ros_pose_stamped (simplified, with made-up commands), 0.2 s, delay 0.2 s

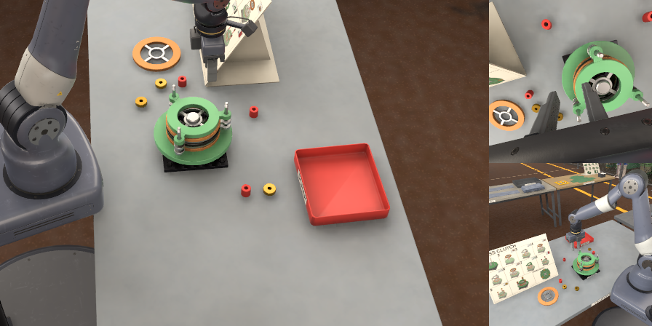R 482 72 991, 1 0 -100, -30 -95 0, 35. Base. Camera -95 -1137 2277, 31 56 -77, 90 -44 5
pose: {position: {x: 0.4818, y: 0.0717, z: 0.9911}, orientation: {x: 0.988, y: -0.154, z: 0.006, w: 0.001}}
gripper: {position: 0.0347}
base: {forward: 0.0000, left: 0.0000, turn_left: 0.000}

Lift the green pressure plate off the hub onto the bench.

pose: {position: {x: 0.4349, y: 0.0756, z: 0.9728}, orientation: {x: 0.988, y: -0.154, z: 0.003, w: 0.002}}
base: {forward: -0.0002, left: 0.0001, turn_left: 0.000}
